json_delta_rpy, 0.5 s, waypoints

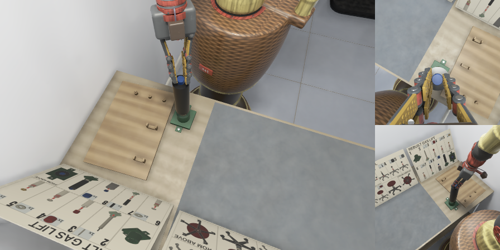R 376 22 271, 17 20 -96, 75 -66 0, 20. Camera 653 258 752, -32 -25 -92, -59 81 -1

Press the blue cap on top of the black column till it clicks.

{"arm": {"position": {"x": -1.3, "y": -0.5, "z": -10.5}, "rotation": {"roll": -0.1, "pitch": 0.0, "yaw": 0.0}, "grip": 0.00}}
